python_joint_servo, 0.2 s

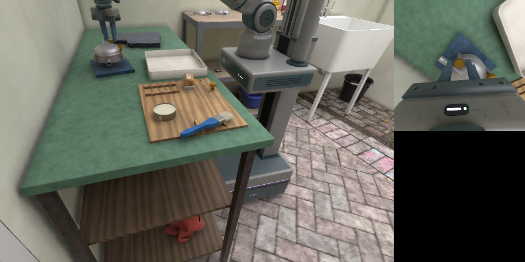R joints -4 56 -42 64 34 72 88, 685 -179 936, -1 -1 -100, -84 54 0, 34. Torso joints 496. Base. Camera 579 916 1195, -22 -77 -60, -97 26 3
arm.servo_j([-0.074, 0.974, -0.727, 1.110, 0.600, 1.259, 1.542])
arm.gripper.move(0.034)
torso.move(0.496)
base.move(0.000, 0.000, 0.000)

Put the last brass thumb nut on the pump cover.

arm.servo_j([-0.079, 0.954, -0.728, 1.117, 0.590, 1.270, 1.528])
